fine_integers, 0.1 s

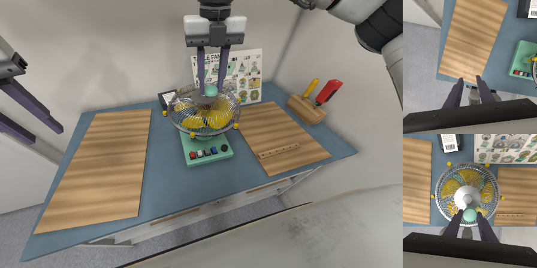R 493 -146 313, 0 -1 -100, -12 -99 1, 43. L 421 261 314, 0 0 -100, 35 -94 0, 39. Base. Head -15 50. Camera 145 -20 534, 62 -17 -76, -27 -96 0
49272,-14648,31334,31300,-1956,-42,4270,42056,26066,31441,-30921,-5522,-12,3879,0,0,0,-2700,8690

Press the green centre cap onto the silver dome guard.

49573,-13492,30328,31365,-1968,57,2985,42042,26039,31387,-30924,-5529,-3,3879,1,1,1,-2682,8682
